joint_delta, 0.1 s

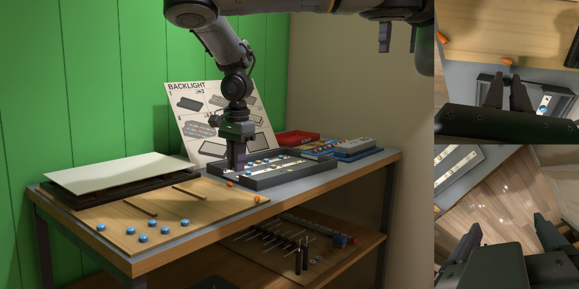R joints 150 20 -114 128 -52 43 -159, 318 -55 369, 0 0 -100, 0 -100 0, 94. L joints 89 71 -111 113 -70 -9 61, 383 387 63, 0 0 -100, 94 35 0, 17. Torso joints 601. Base. Camera -516 736 342, 93 -31 -22, -31 -95 0

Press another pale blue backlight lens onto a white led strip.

R499501500501501499501500 L496411509461499513553483 T501 B500500500
